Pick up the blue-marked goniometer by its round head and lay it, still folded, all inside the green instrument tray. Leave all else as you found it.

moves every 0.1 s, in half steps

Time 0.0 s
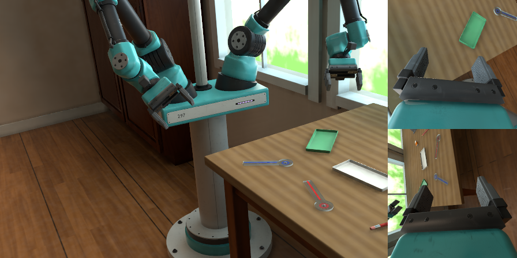C522 R478604546561555443421549463094 L620619615488558419401495511094

R500500500500500500478
R511500500499498503500
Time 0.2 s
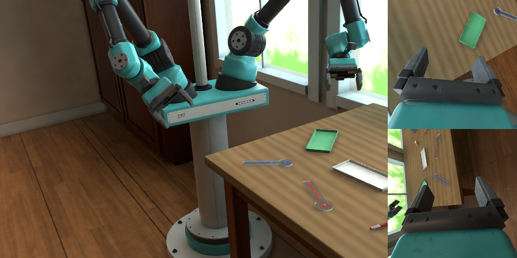C522 R478604546561555443421549463084 L620619615488558419401495511094

R530502499498492505500
R552504496497486508500
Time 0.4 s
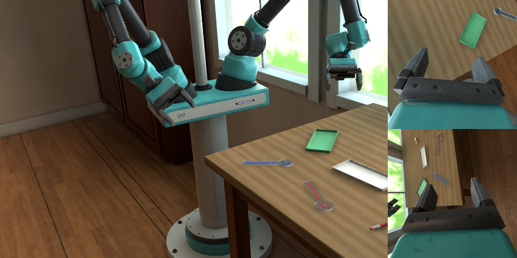C522 R481604546561556444421547461072 L620619615488558419401495511094

R571508495494482511500
R585514496493478514500
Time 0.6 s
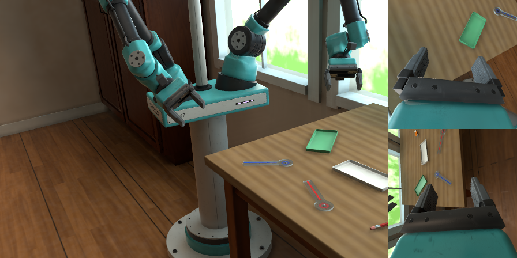C522 R491605545563557448423542453072 L620619615488558419401495511094

R591522495493476516500
R597526495492474518500
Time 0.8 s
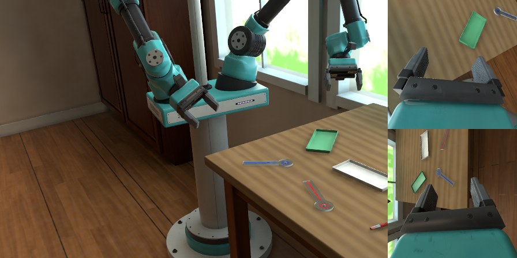C522 R501608545564560452425536444072 L620619615488558419401495511094

R595530494492476518500
R595536494492476516500
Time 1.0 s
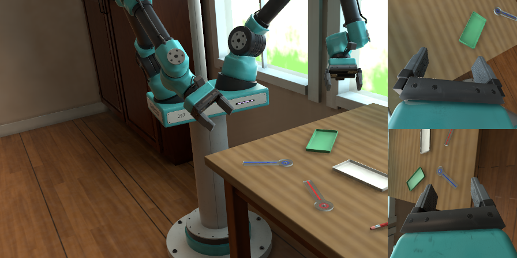C522 R512611544564563457428529436072 L620619615488558419401495511094

R591540495492474516500
R588542494492474516500
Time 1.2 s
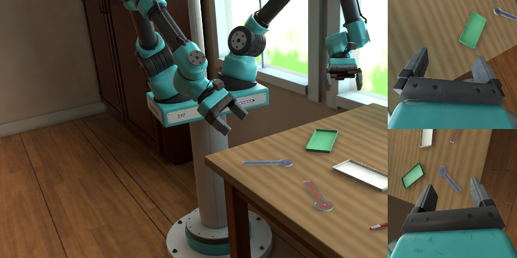C522 R522616543564566461434523429072 L620619615488558419401495511094

R588544494492476516500
R587550495492476516500
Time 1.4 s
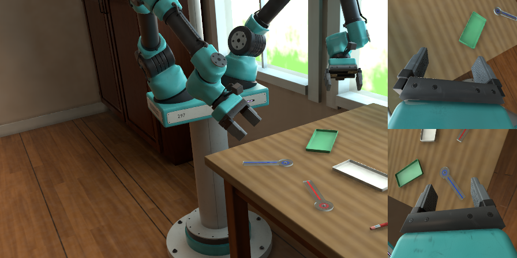C522 R529620543564568464438518424072 L620619615488558419401495511094

R583552496492476518500
R580556495492476518500
